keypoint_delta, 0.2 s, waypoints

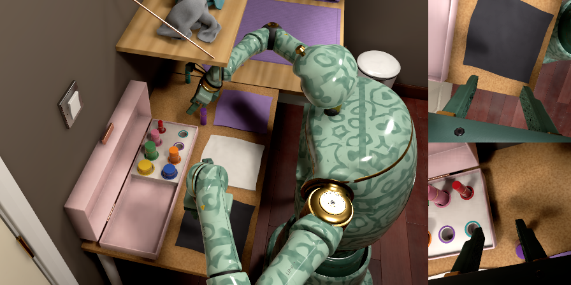R -58 1004 1015, -48 87 9, 20 1 98, 45. L 4 931 536, 3 99 16, 98 1 -21, 60. Base. Camera 1113, 1 76 65, 100 -2 0

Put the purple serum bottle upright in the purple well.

R526505513504502498504503498 L500500500500500500500500500 B500500500
